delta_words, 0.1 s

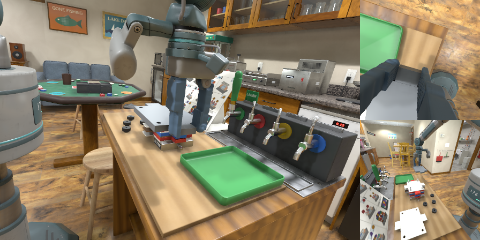R 8 131 350, 0 100 0, -88 0 -48, 39. Camera 295, 3 30 95, 99 -10 0

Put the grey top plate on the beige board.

R down 15 near 50 tipaway 0 close 10
